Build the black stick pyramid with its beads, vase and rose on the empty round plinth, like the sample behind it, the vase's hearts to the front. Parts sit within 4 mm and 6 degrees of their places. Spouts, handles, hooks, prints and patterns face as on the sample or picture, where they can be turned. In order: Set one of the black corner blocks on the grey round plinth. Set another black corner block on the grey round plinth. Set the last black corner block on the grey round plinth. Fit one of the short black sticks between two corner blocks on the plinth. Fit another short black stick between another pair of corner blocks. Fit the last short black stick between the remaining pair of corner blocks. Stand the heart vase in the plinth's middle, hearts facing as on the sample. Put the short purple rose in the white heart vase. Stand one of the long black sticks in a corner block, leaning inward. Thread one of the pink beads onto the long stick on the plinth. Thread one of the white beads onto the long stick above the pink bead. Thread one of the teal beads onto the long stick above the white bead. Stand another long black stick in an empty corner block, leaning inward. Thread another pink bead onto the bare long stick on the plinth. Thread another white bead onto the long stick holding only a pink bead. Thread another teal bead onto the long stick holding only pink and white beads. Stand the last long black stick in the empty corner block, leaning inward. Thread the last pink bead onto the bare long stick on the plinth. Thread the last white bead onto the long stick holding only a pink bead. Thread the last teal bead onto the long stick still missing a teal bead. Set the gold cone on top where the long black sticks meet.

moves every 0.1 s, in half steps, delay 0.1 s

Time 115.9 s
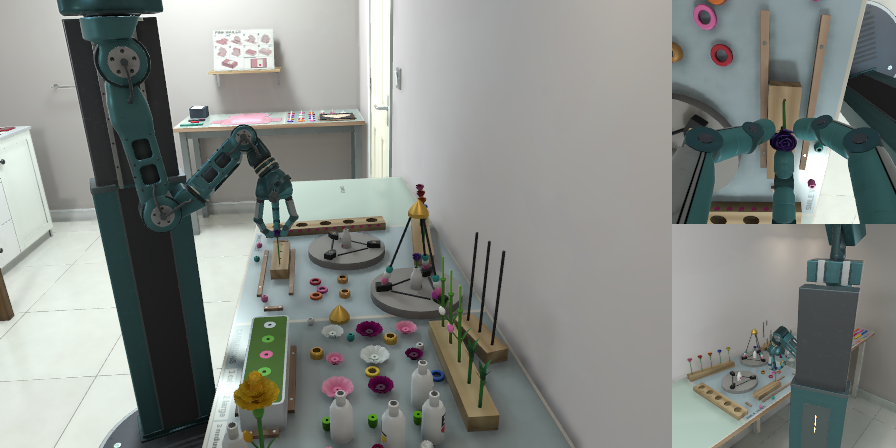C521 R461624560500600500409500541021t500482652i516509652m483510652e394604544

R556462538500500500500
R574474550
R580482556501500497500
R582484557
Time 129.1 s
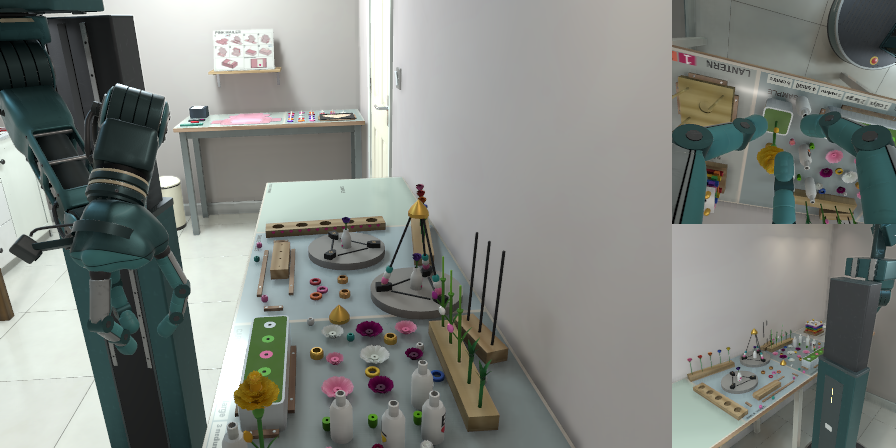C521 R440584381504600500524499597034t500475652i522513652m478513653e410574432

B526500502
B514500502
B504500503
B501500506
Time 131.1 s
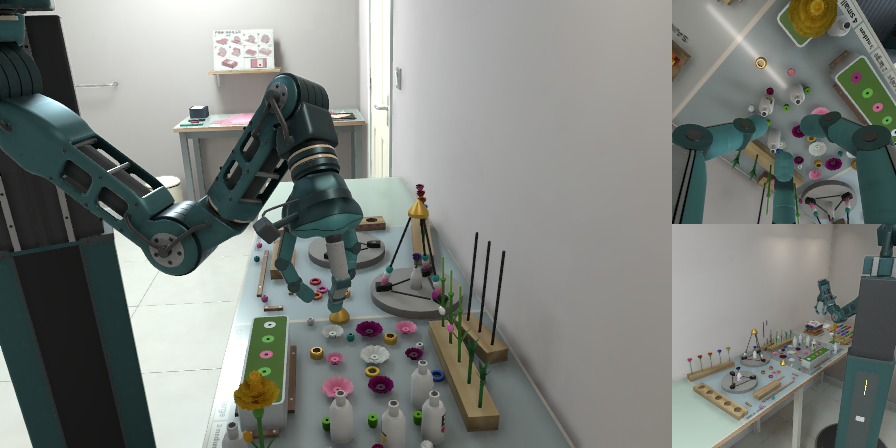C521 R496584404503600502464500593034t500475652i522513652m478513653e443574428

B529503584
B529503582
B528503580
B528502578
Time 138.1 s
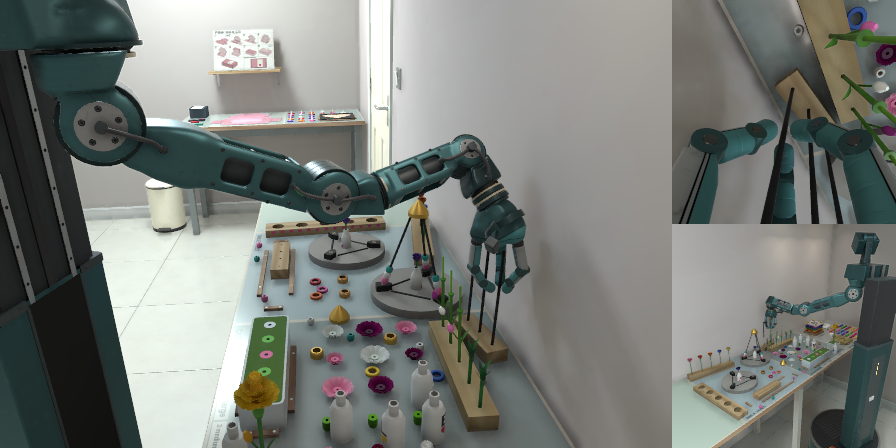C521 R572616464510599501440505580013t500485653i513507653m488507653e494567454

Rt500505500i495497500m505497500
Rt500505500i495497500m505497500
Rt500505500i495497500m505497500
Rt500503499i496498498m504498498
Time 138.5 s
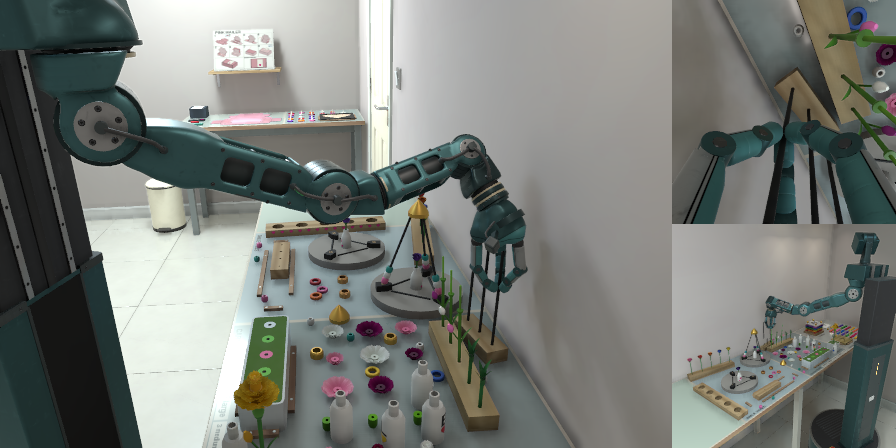C521 R572616464511599501440505580003t500490653i509505653m492505654e494567454

Rt500506496i491495494m509495494
Rt500510493i486492490m514492489
Rt500511493i486492490m515492490
hold
Ri487493492
hold
Rm513492492
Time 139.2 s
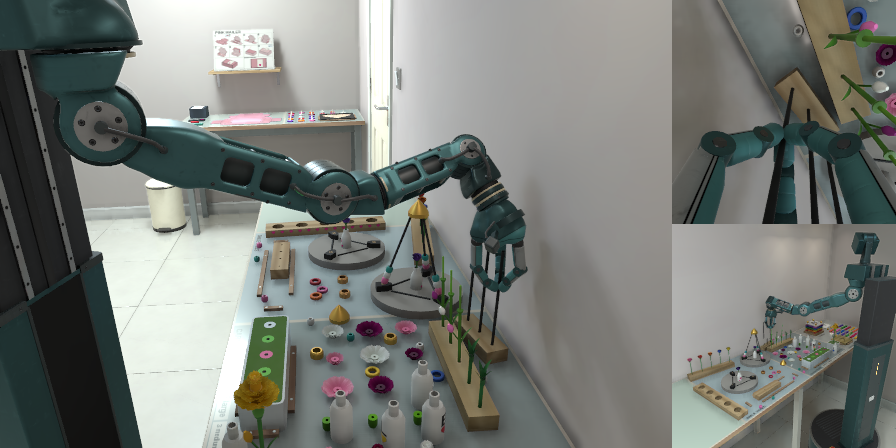C521 R572616464510599501440505580000t500491652i507504652m493504652e494567454

hold
R500498500
R500484500
R500468500
R500450500
R499438494500502500500
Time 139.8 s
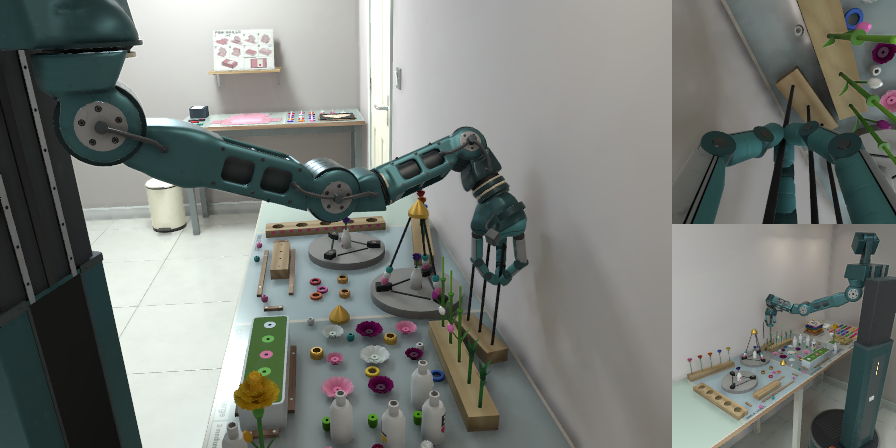C521 R572612464511599501440505580000t500491652i507504652m493504652e494566454

R492440470498510497500
R485448440493520492500
R480458419492524491500
R479462409492526491500
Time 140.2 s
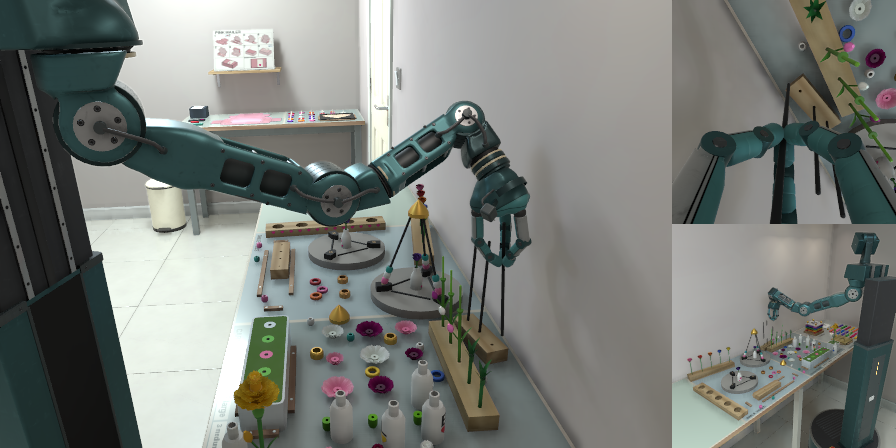C521 R570599455515599497449510585000t500491652i507504652m493504652e494567452

R476466404492526491500
R474466405492524491500
R473468407492524491500
R472468410493524488500
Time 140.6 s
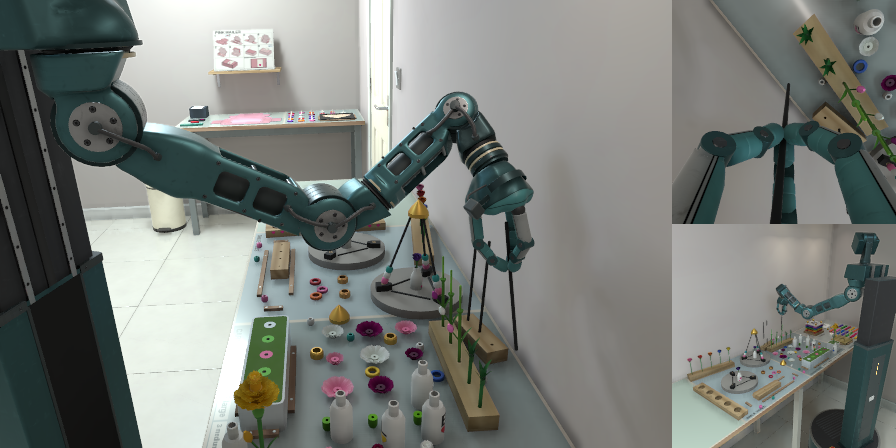C521 R565592434521597489467518593000t500491652i507504652m493504652e493574445

R473466412493524488500
R472470417492522491500
R479478438494516494500
R487488461497510495500
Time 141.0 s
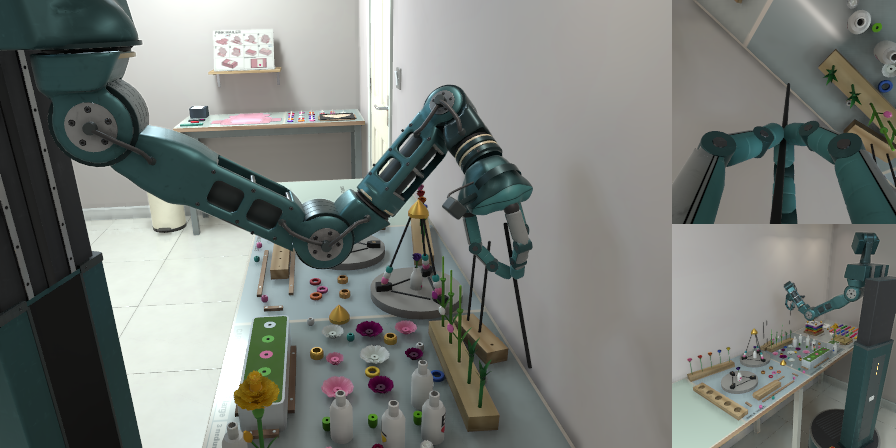C521 R559585416527594481484524596000t500491652i507504652m493504652e492578437

R495494482498506497500
hold
hold
B499500499
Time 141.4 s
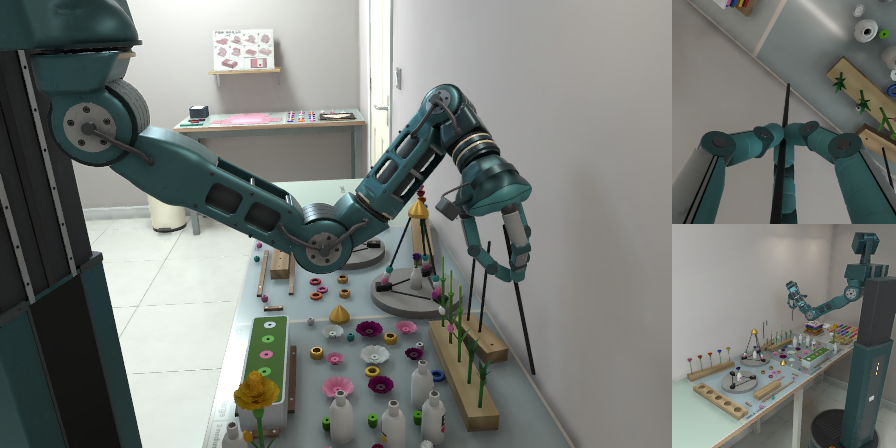C521 R558584412528594479488525596000t500491652i507504652m493504652e491579435

B492500491
B480500477
R495496498500500500500 B465501461
B453502449
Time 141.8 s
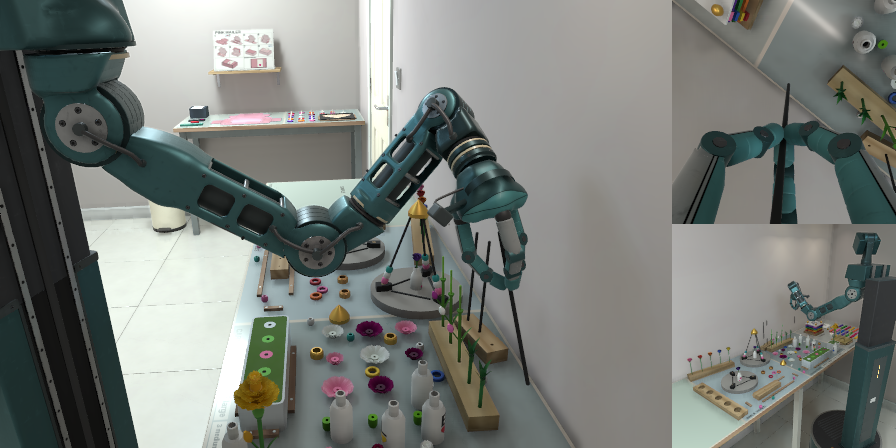C521 R553585406526594477493525596000t500491652i507504652m493504652e488579433

R487492498 B445503440
Rt500510495m513491491 B441503436
B441503436
B446503440
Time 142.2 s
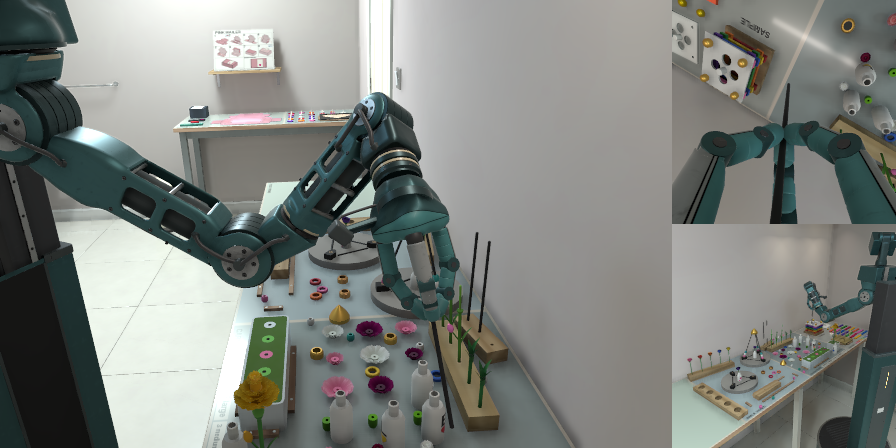C521 R521583387522594473511525596000t500491652i507504652m493504652e465579426

B454502448
B465502462
R504502500 B479501477
R507504501 B492500494
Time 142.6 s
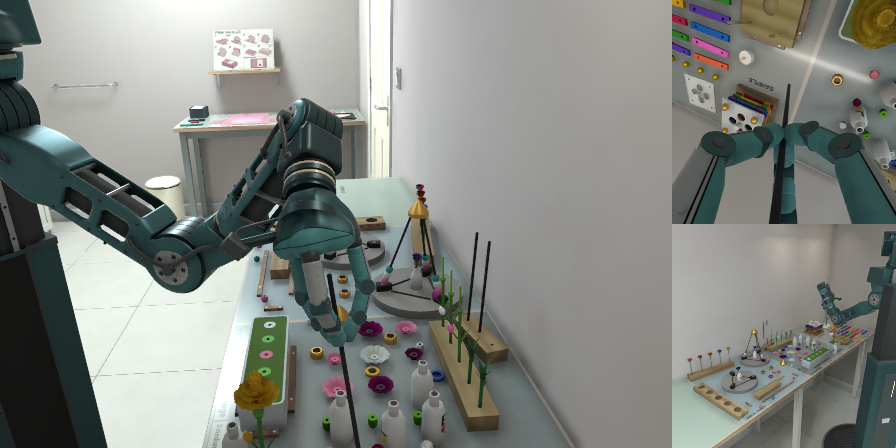C521 R495583377518594470525525594000t500491652i507504652m493504652e444579423

R512506500 B494500510
B486500523
B474500536
R490490510 B465499550
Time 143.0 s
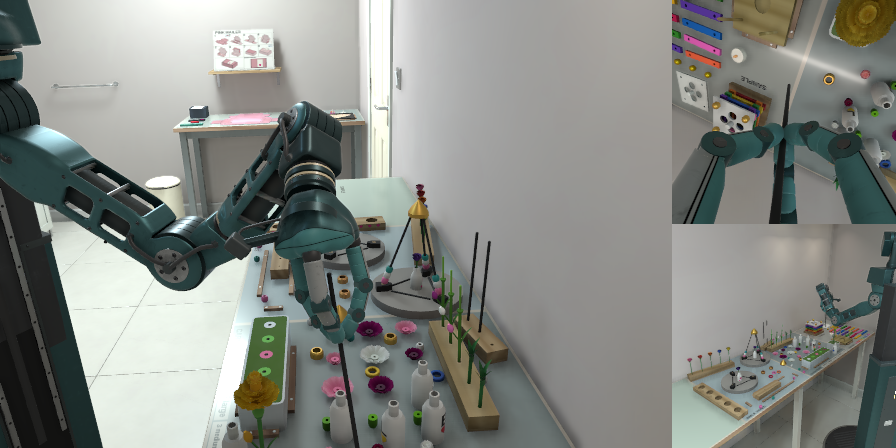C521 R497585384518594471521525595000t500491652i507504652m493504652e441579427

B458498561
B453497569
R500502500 B450497573
B448497575
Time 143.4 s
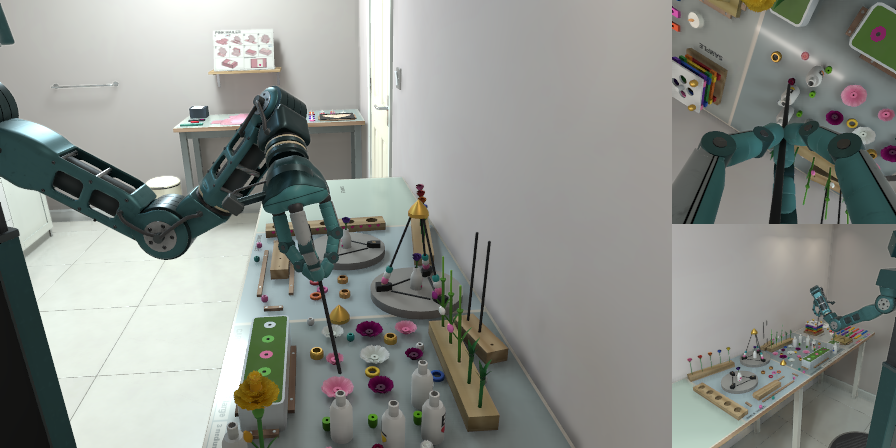C521 R489583422524594475503525597000t500491652i507504652m493504652e430579451

R499500498 B449496574
B451496571
Ri488492492m513491491 B456497563
Ri488492492m513491491 B462498553
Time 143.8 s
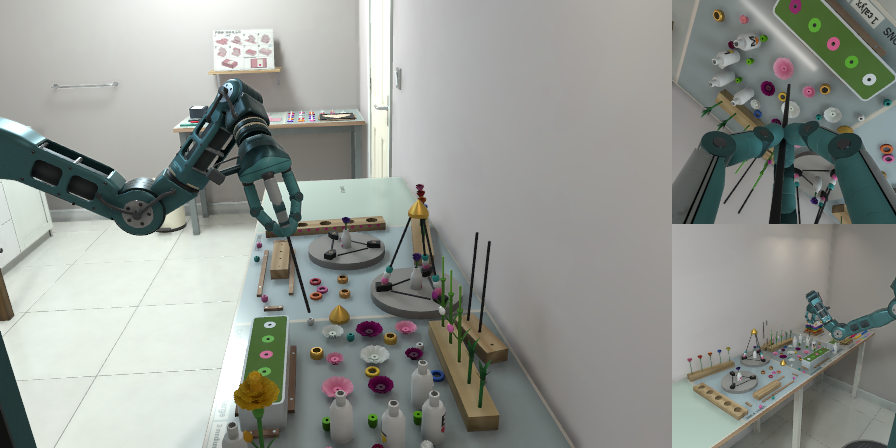C521 R474583463529594480482526595000t500491652i507504652m493504652e409579479

Ri488492492m513491491 B470498543
R506504494i488492492m513491491 B479499530
R504502495i488492492m513491492 B489499515
R504502495i488492492m513491492 B499499507
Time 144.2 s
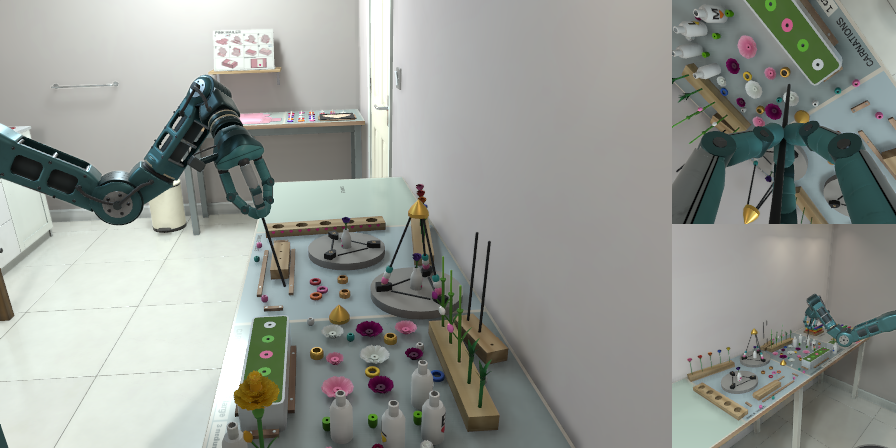C521 R462583483531594484471526592000t500491652i507504652m493504652e394579493

Ri488492492m513491491 B508499511
Ri488491492m513491491 B517500524
Ri488491492m513491491 B525500539
R505502504i488491492m513491491 B532501550
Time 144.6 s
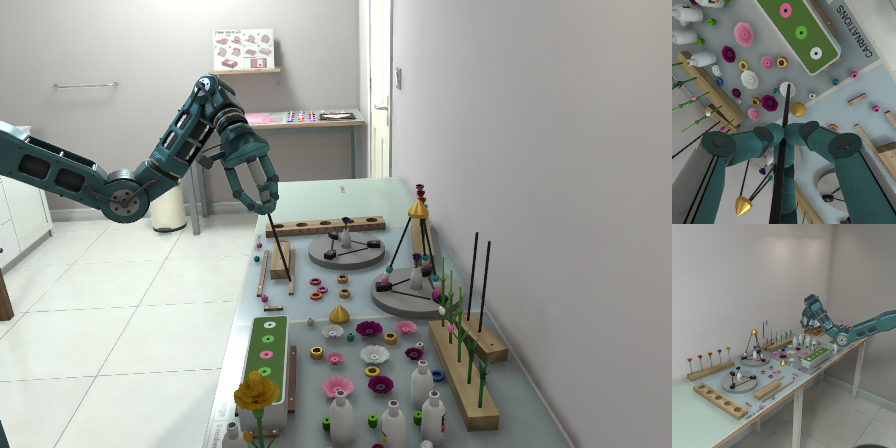C521 R466583489532594486467525591000t500491652i507504652m493504652e396579496

R503502505i488491492m512491491 B539501560
Ri488491492m512491491 B544502568
Ri488491492m512491491 B548503574
R502502503i488491492m512491492 B550503578
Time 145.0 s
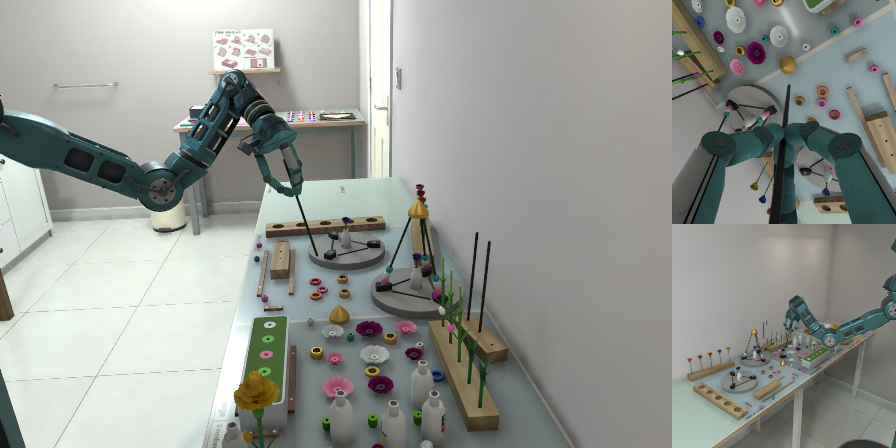C521 R478583518534594492451525583000t500491652i507504652m493504652e407579510

Ri488491492m512491492 B551504578
Ri488491492m512491492 B550504578
Ri488491492m512491492 B548504573
Ri488491492m512491492 B544503566
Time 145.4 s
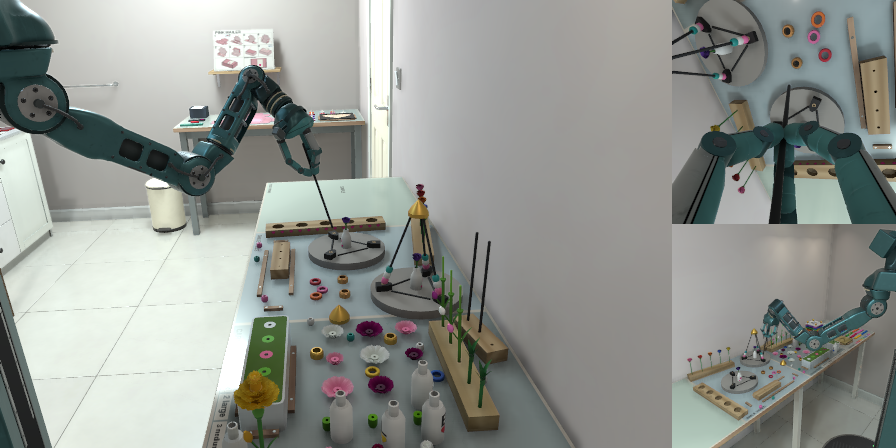C521 R485584558535594500433525570000t500491652i507504652m493504652e417579534

Ri488491492m512491492 B538503557
R498498497i488491492m512491492 B532502548
Ri488491492m512491492 B525502536
Ri488491492m512491492 B517501524
